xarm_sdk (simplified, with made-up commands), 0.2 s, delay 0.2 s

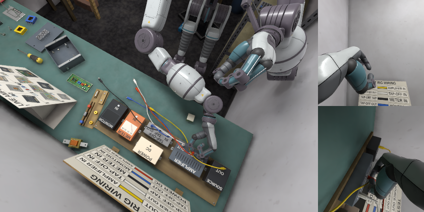R 824 144 881, 79 -50 -35, 52 85 -4, 0, tips 24 44 133, 27 70 136, 9 56 79. L 688 70 1310, 68 -51 -52, -69 -21 -69, 5, tips 24 -40 133, 27 -77 135, 8 -54 93. Base. Camera 908 -16 1650, -32 -9 -94, -33 94 3
right.set_servo_cartesian([823.7, 144.3, 880.5, -173.8, 69.2, 154.2])
right.set_gripper_position(0)
right.move_thumb(23.8, 44.1, 133.0)
right.move_index(27.2, 69.6, 135.6)
right.move_middle(8.6, 55.9, 78.6)
left.set_servo_cartesian([688.1, 69.9, 1310.1, -126.9, -29.6, -106.5])
left.set_gripper_position(34)
left.move_thumb(24.4, -40.1, 133.4)
left.move_index(26.5, -76.7, 135.0)
left.move_middle(8.4, -54.1, 92.8)
base.move(0.0, 0.0, 0.0)

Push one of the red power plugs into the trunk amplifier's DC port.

right.set_servo_cartesian([816.7, 145.0, 879.7, -188.0, 78.5, 137.9])
right.move_thumb(26.8, 56.1, 127.9)
right.move_index(29.3, 57.6, 128.6)
right.move_middle(8.7, 55.9, 78.5)
left.set_servo_cartesian([688.3, 70.0, 1310.4, -126.9, -29.7, -106.5])
left.set_gripper_position(37)
left.move_thumb(24.4, -39.4, 133.5)
left.move_index(26.4, -76.7, 134.8)
left.move_middle(9.2, -54.1, 93.1)
